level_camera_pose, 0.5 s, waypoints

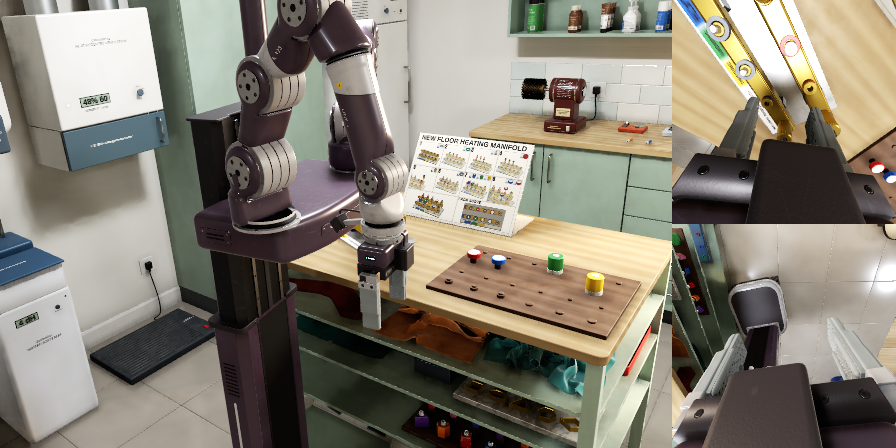R 53 490 856, 0 100 0, -48 0 -88, 94. L 80 560 1796, 1 100 7, 98 1 -19, 55. Base. Camera 759, -2 37 93, 100 6 0
R513622464500600500452500412094 L520640699501600507598501481055 B500500500

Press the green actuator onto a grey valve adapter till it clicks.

L559644667502600504585500447055
